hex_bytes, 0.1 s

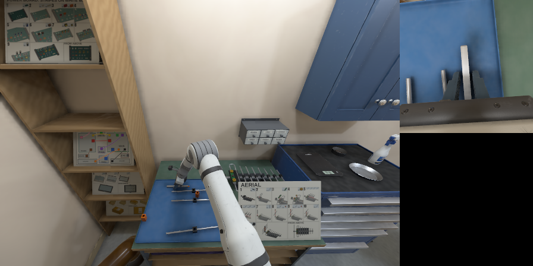R -174 800 620, -42 91 -1, -1 0 100, 22. Base. Camera 1619, 0 51 86, 100 0 0

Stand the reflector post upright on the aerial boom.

800800800800800800FFB800800800
